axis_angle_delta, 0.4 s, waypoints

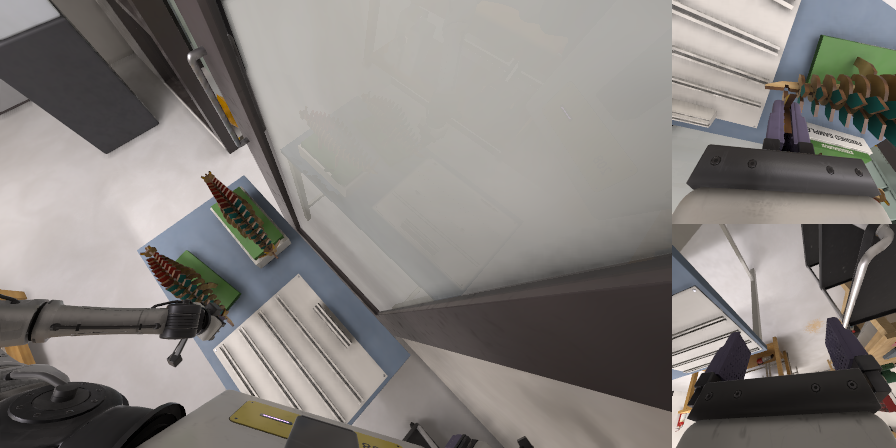R -23 -370 244, -30 7 -95, -62 -77 14, 94. L 127 362 204, 0 -1 -100, 39 92 -1, 6. Camera 215 13 980, 36 9 -93, 24 -97 0

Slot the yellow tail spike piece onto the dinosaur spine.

right position: 0.0 0.0 0.0
left position: 0.2 0.3 -1.1; rotation: 0.32 -0.22 0.92 1.0; gripper: 0.0
